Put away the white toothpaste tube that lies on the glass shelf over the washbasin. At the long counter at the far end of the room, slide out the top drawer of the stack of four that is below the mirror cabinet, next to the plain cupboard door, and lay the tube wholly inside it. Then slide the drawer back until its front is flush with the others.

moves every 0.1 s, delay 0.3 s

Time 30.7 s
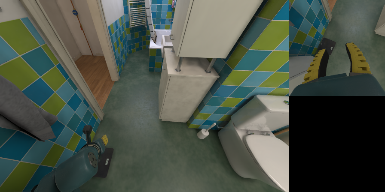C547 R439625284470582549581495558051e483624203 E498547

hold
hold
hold
hold
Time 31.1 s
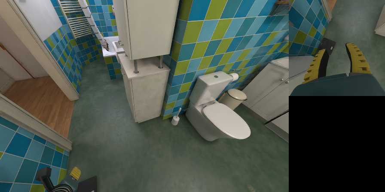C545 R424626258454582535555495584051e495624199 E476545

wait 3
B501500500
B504500500
B508500500
B511499500
B515499500
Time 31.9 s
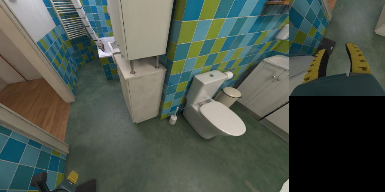C545 R424626256453582534553495585051e495624199 E475545

B518500500
B522499500
B525498500
B528499500
